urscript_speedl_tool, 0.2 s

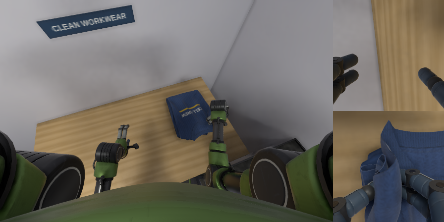R 311 837 359, -14 99 -5, -93 -15 -34, 4, tips 0 -10 142, 12 10 144, -12 11 145. L -218 699 225, -3 61 79, 2 79 -61, 79, tips 0 49 146, 12 -47 146, -12 -47 147. Base. Head 0 62. Camera 920, 0 88 47, 100 0 0

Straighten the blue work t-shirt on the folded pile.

speedl(in_tool([-0.002, 0.018, 0.004, 0.00, 0.00, 0.00]), a=5) # right
rq_move(255) # right
set_thumb([0.000, -0.016, 0.012]) # right
set_index([0.000, 0.017, 0.011]) # right
set_middle([0.000, 0.014, 0.006]) # right
speedl(in_tool([0.000, 0.000, 0.000, 0.00, 0.00, 0.00]), a=5) # left
rq_move(95) # left
set_thumb([0.000, 0.000, 0.000]) # left
set_index([0.000, 0.000, 0.000]) # left
set_middle([0.000, 0.000, 0.000]) # left
set_base([0.000, 0.000, 0.00])
set_head([0.00, 0.00])
